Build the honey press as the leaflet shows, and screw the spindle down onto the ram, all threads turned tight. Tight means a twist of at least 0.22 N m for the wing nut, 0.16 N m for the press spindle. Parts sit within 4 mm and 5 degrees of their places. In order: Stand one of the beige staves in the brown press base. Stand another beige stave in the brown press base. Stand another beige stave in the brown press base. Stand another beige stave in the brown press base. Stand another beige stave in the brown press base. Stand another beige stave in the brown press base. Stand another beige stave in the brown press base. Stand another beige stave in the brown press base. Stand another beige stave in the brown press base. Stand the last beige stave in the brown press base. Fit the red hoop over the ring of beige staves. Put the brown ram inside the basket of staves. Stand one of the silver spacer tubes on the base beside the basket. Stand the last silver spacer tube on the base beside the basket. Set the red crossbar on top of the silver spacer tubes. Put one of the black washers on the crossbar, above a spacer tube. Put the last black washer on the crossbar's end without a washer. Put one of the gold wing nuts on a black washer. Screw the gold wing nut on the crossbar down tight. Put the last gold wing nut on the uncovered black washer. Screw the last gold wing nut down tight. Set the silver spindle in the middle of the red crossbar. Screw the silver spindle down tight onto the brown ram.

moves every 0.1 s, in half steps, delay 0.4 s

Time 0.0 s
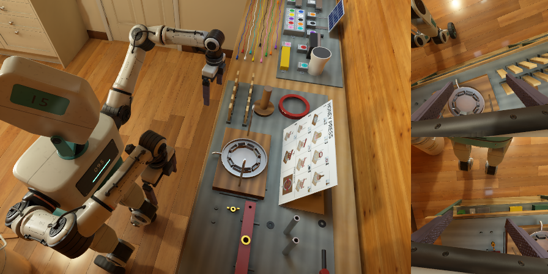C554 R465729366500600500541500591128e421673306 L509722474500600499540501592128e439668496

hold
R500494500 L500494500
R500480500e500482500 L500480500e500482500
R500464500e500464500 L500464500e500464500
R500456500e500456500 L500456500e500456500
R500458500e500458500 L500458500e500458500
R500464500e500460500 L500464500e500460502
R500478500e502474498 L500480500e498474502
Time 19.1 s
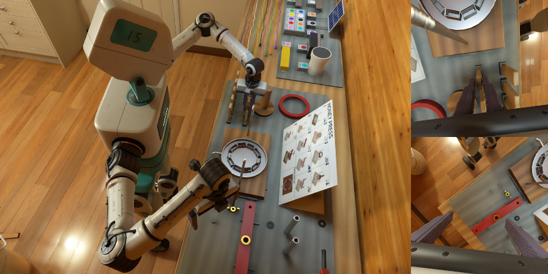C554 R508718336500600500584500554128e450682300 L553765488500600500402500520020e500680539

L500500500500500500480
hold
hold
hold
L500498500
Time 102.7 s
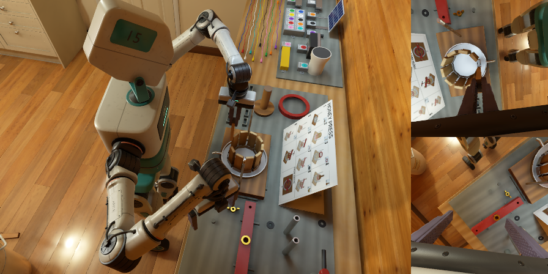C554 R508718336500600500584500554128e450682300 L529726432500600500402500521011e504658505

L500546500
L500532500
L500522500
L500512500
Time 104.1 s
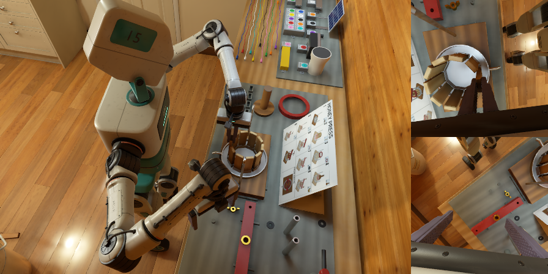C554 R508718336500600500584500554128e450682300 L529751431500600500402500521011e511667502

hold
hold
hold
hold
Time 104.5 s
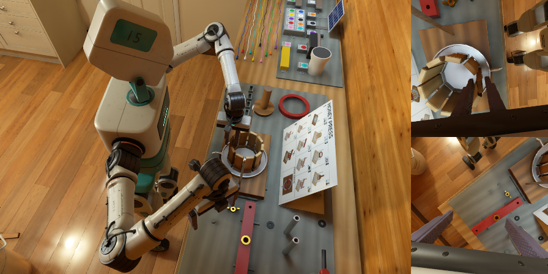C554 R508718336500600500584500554128e450682300 L529756431500600500402500521027e512669502

hold
hold
hold
hold
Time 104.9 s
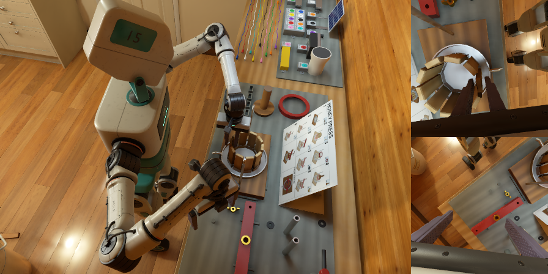C554 R508718336500600500584500554128e450682300 L529757431500600500402500521027e512670502

L500486500
L500472500
L505460503500498500500
L514456507498496500511
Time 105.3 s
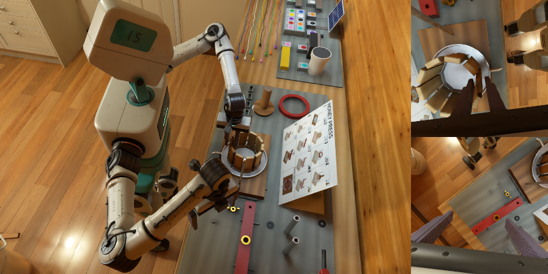C554 R508718336500600500584500554128e450682300 L529757431500600500402500521027e512670502

L537466520496486501500e492492520
L565484534492476502500e497504531
L582494545488470503500
L590498551486466501500
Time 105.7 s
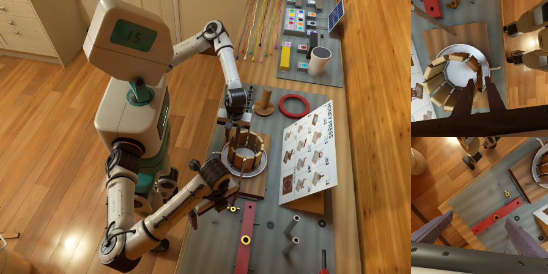C554 R508718336500600500584500554128e450682300 L530750431500600500402500520027e511668502

L591498557487464499500
L591500557487464497500
L591502559487466497500
L590506562487466497500
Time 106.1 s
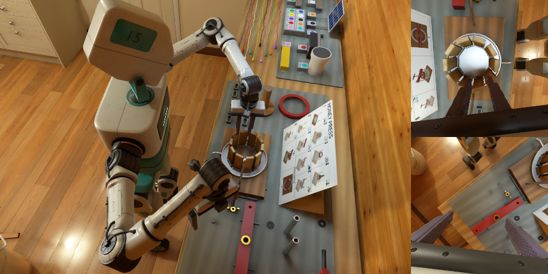C554 R508718336500600500584500554128e450682300 L542746438499600494400500505038e510669509

L588508564488464494500e497518523
L586510564488464492500e499518521
L586510564488466492500e500522518
L585516569488466492500
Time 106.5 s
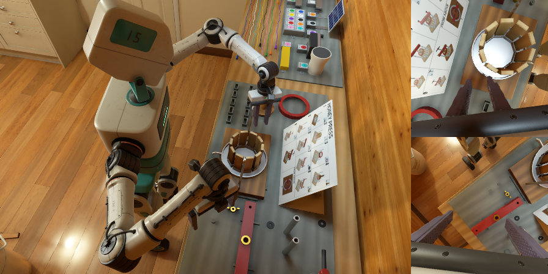C554 R508718336500600500584500554128e450682300 L565746453504598483403499474038e510675518

L584522571490464492500
L579526570490464490500
L578532571491466490500
L574538573491466490500
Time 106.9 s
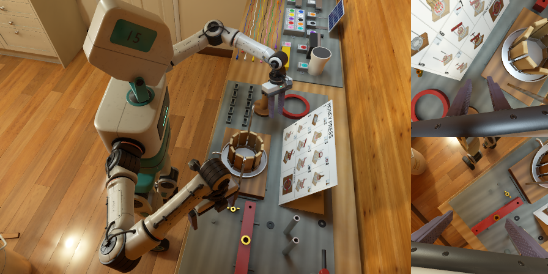C554 R508718336500600500584500554128e450682300 L584749468514596476414499449038e510680522

L569550568491464488500
L562562564493464487500
L549572552493466487500
L535576537495470489500
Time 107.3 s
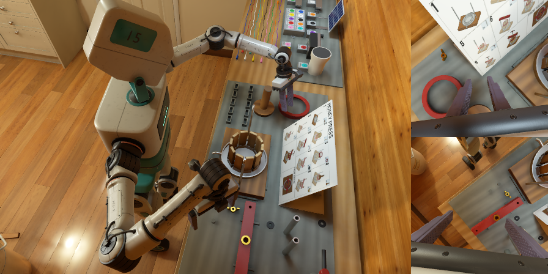C554 R508718336500600500584500554128e450682300 L602755484526593474431499428038e512687524

L519564520498480492500
L508546506499488494500
L500532500499494496500
L498524498
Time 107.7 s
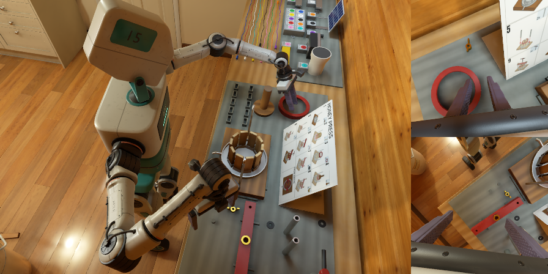C554 R508718336500600500584500554128e450682300 L614770498541588477452499412038e513697525

L500514500
L502504500500500500500
hold
hold
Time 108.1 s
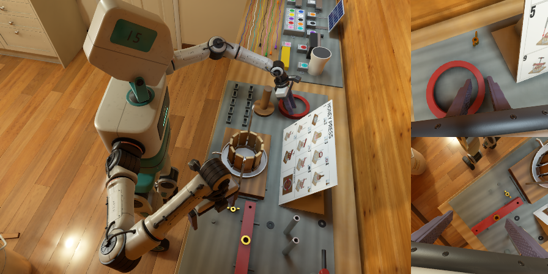C554 R508718336500600500584500554128e450682300 L615779499546587480459500409038e513702526

L500508498
L501516496
L501526496
L501532496
L502528498
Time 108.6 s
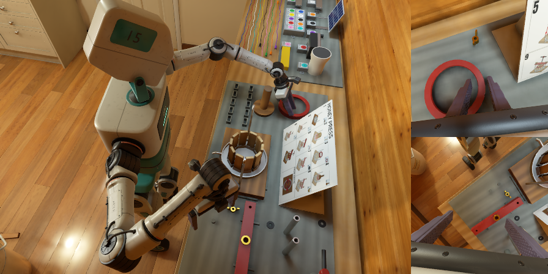C554 R508718336500600500584500554128e450682300 L615780499546587480459500409038e513703526

L502520500
L500510500
hold
hold
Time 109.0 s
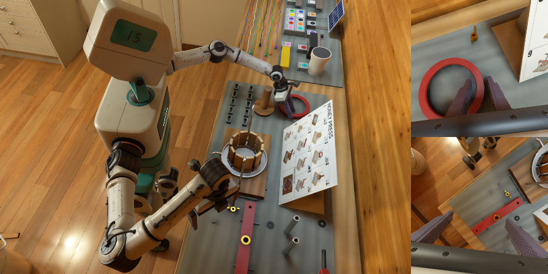C554 R508718336500600500584500554128e450682300 L616786498546587480459500409038e514706524

L500498500500500500462
hold
L500500500
hold
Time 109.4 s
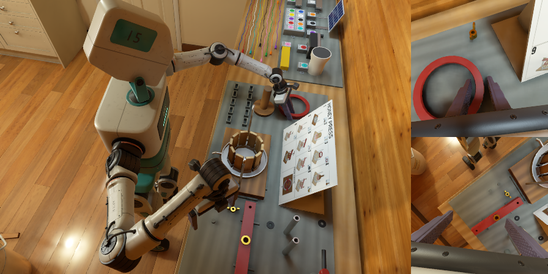C554 R508718336500600500584500554128e450682300 L616789498546587480459500409038e514708524

hold
hold
L500498500
L500488500
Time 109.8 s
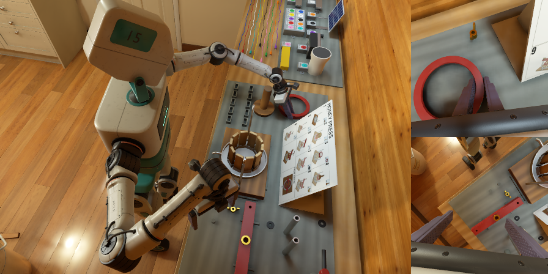C554 R508718336500600500584500554128e450682300 L616788498546587480459500409020e514708524

L500470498
Re500500500 L496442493e496456509
L490420484
L481408471
L475406461
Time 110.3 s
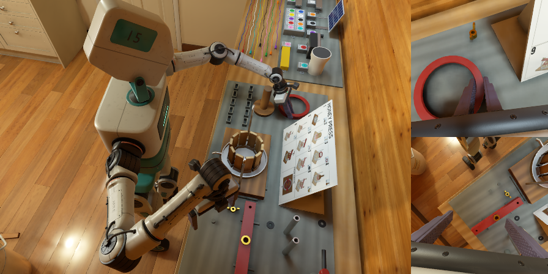C554 R508718336500600500584500554128e450682300 L616788498545587479459500409020e514707524

L467410452
L461416445
L456422440
L453426437
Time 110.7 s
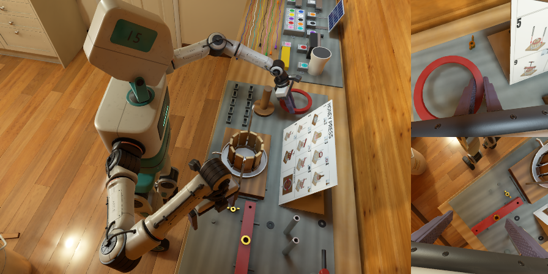C554 R508718336500600500584500554128e450682300 L613772494546587480460500409020e512696527

L450430435e482442492
L446434434500502500500e483444487
L442438433500508500500e482454492
L439442430500514500500e482462494
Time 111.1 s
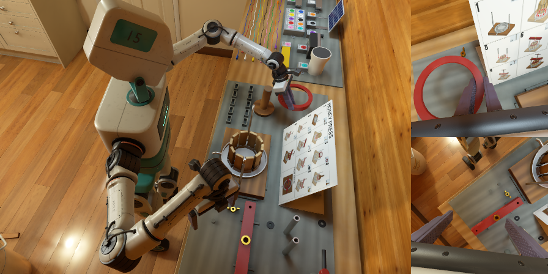C554 R508718336500600500584500554128e450682300 L605753483546587480460500408020e508682529

L437444428500520500500e484468493
L433450429500524500500e485472495
L429454430500524500500
L426458429500524500500
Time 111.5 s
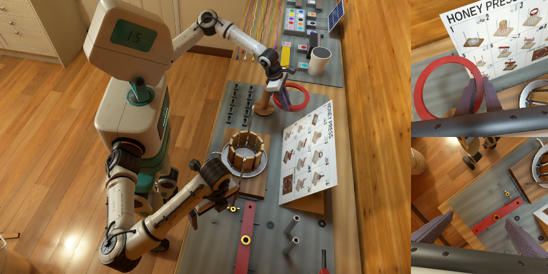C554 R508718336500600500584500554128e450682300 L593739468545587479458500409020e503670528

L422466429500526500500
L419472430500526500500
L415480433500524500500
L413488434500524500500
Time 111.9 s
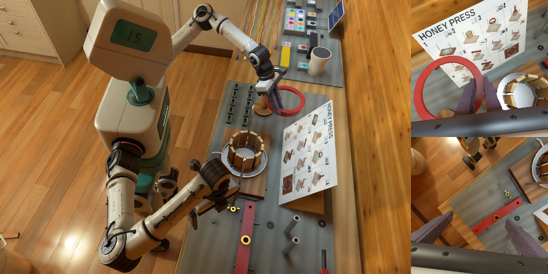C554 R508718336500600500584500554128e450682300 L578727452541586472443500418020e500663527

L412500436500524500500e495482485
L409514443500526500500e495484485
L411534451500526500500
L421552458500524500500
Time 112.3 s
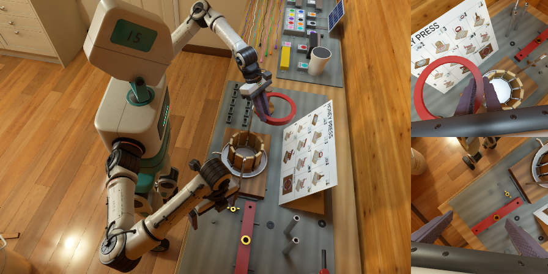C554 R508718336500600500584500554128e450682300 L560721436535587464429500430020e498659525

L438568471500522500500
L457574483500520500500
L478562493500514502500
L491546498500508500500
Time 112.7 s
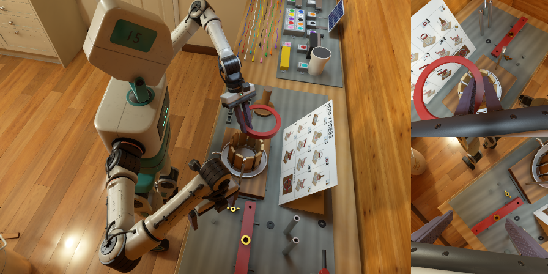C554 R508718336500600500584500554128e450682300 L540725423528586458417500445020e497657522

L498532500
L500522500
L500510500
hold
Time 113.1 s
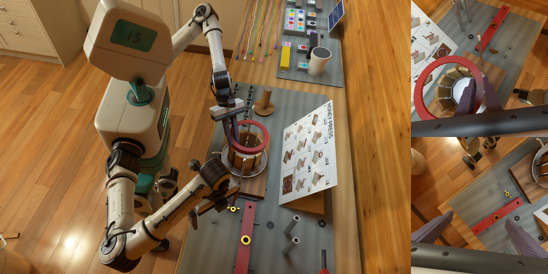C554 R508718336500600500584500554128e450682300 L530740418521587455409500457020e501661520

hold
hold
hold
hold
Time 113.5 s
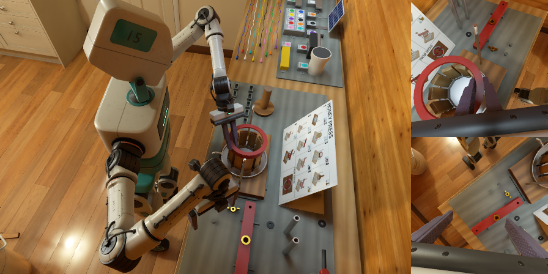C554 R508718336500600500584500554128e450682300 L530745418520586454409500459020e503662519

L502498502
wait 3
L500500500
L500504500502502498500
L500506502
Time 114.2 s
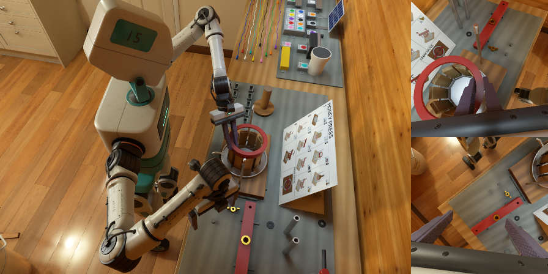C554 R508718336500600500584500554128e450682300 L530745419521586454409500459020e503662519

L500508502e499494494
L500510500
L498510500
L498510502
L500510500
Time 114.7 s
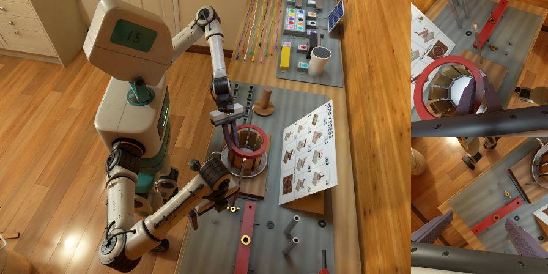C554 R508718336500600500584500554128e450682300 L530746419521587455409500459020e503663519

L500510500
L500508500
L500508500
L500510500
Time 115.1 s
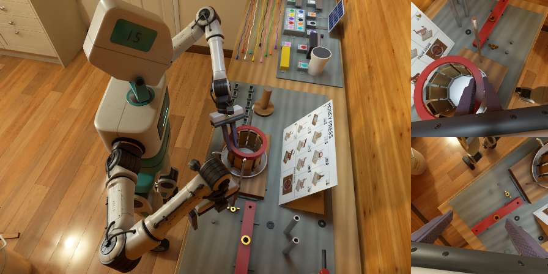C554 R508718336500600500584500554128e450682300 L530749419521587455409501459020e503662518

L500510500
L500510500
L500510500
L500512500500500500513
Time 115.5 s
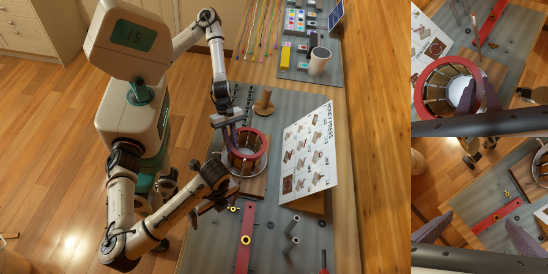C554 R508718336500600500584500554128e450682300 L530751419521587455409501459020e504663518

hold
hold
hold
hold
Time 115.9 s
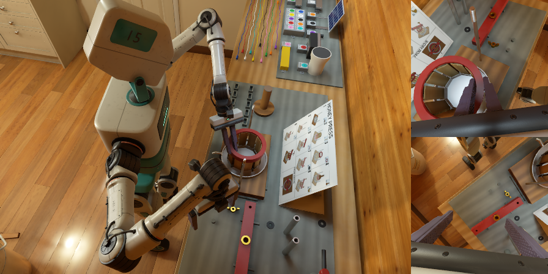C554 R508718336500600500584500554128e450682300 L530753419521587455409501459020e505664517

hold
hold
hold
L500488500
L500474502
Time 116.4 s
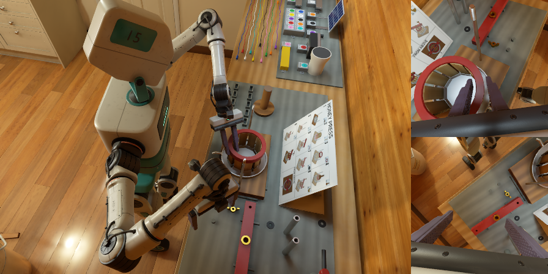C554 R508718336500600500584500554128e450682300 L530754419521587455409501459033e505664517

L499462506
L498458519502500500530
L500470547504500501500
L503484577507500505500e469508564
L510492598512502506500e465514570
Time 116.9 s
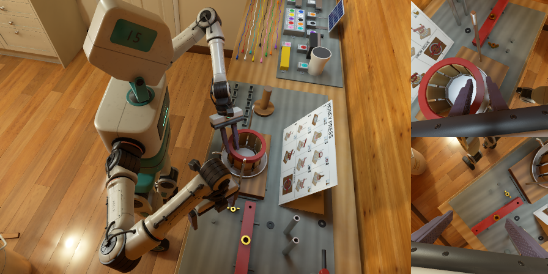C554 R508718336500600500584500554128e450682300 L530750419521587455409501459033e504663518

L516494605516502507500
L524496607516502509500
L532496606518502508500
L540498604518500508500
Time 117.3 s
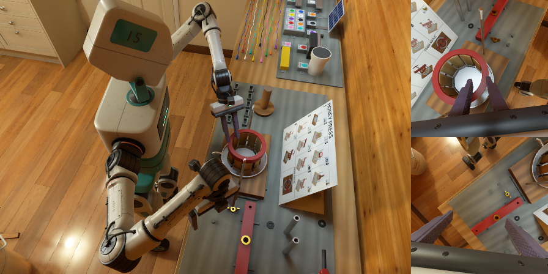C554 R508718336500600500584500554128e450682300 L530745429520588457409501459033e499663528

L546498602518500506500e484510522
L549500600518502506500e491504512
L553498597518502506500
L559500595520502508500
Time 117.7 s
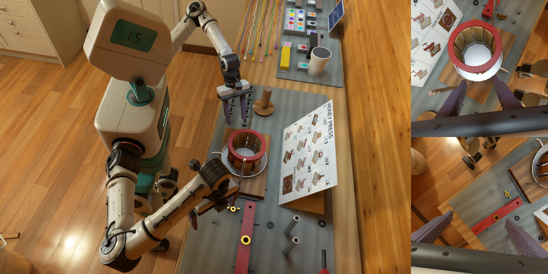C554 R508718336500600500584500554128e450682300 L535743452514593467408500461063e492669541

L564502592520500508500
L567502587518500506500
L569502587517502504500
L572502584519502504500e534500461
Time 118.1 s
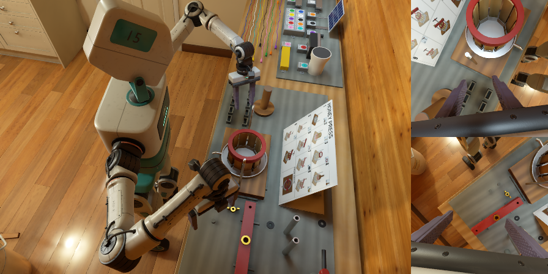C554 R508718336500600500584500554128e450682300 L547743477508598480407500463063e490671545

L577502579517502504500e543510455
L575502569511500504500e545526461
L569508560506500501500
L551512542
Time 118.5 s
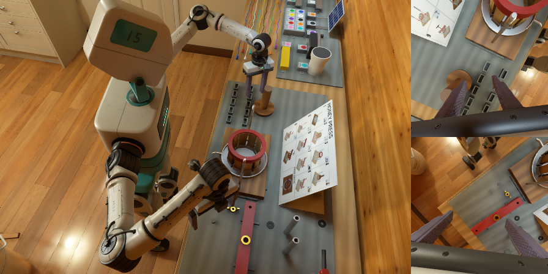C554 R508718336500600500584500554128e450682300 L561743497502600493407499464063e495673541

L531516520
L516518507
L507520503
L502514502
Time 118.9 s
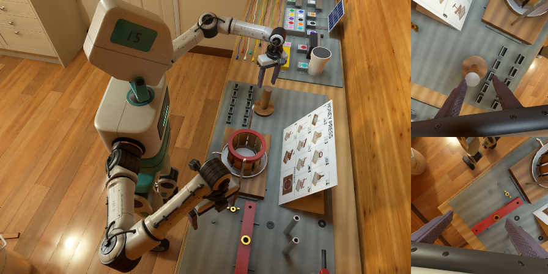C554 R508718336500600500584500554128e450682300 L576744512499600499407499464063e504677533

hold
hold
hold
L502508498
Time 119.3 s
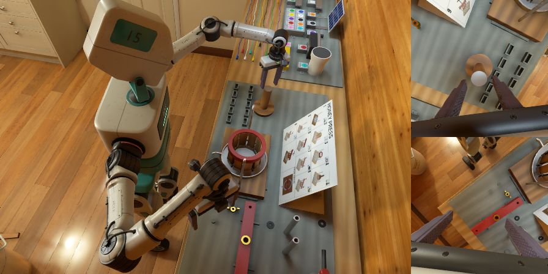C554 R508718336500600500584500554128e450682300 L579748513500600500407500464063e506680531

L501520496
L501532496
L503536497
L502530498
L500522498
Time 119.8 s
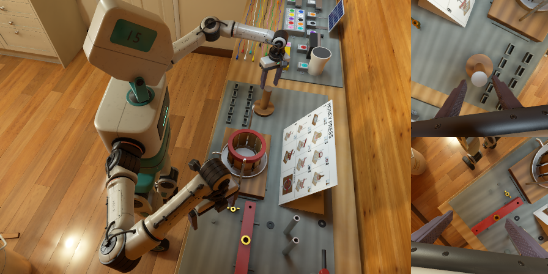C554 R508718336500600500584500554128e450682300 L579748513500600500407500464063e506681531

L500512500
L500504500
hold
L500500498500500500460
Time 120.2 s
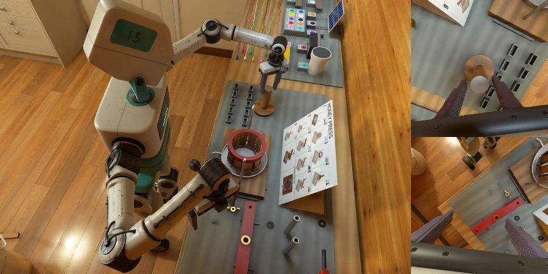C554 R508718336500600500584500554128e450682300 L580756513500600500407500464063e507684531

L500500500500500500460
L500500500500500500460
L500500500500500500460
L500500500500500500490
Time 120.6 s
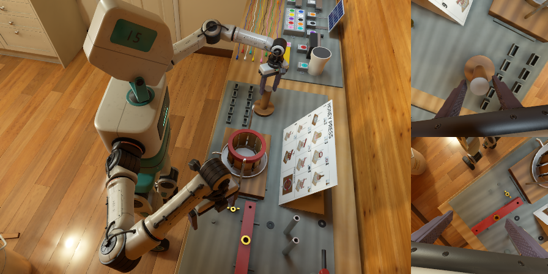C554 R508718336500600500584500554128e450682300 L580758513500600500407500464063e507684531

L500500500500500500490
L500498500500500500490
L500488500
L500472498
L505446485
L509428469
L511422450
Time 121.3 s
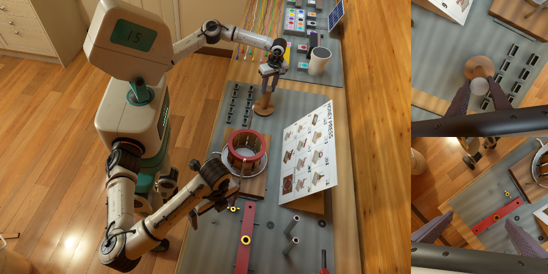C554 R508718336500600500584500554128e450682300 L580758513500600500407500464041e507684531

L512426434
L509432420
L503438415
L497442413
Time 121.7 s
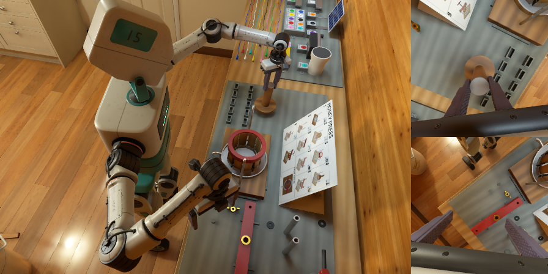C554 R508718336500600500584500554128e450682300 L581747509500600500407500464041e508681528

L490446412
L482450410e498472445
L478454411e494470446
L469456411
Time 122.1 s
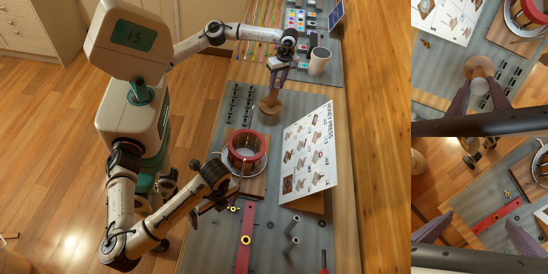C554 R508718336500600500584500554128e450682300 L583732493500600500407500464041e512675515

L464458412
L458462413
L452464416
L446468418
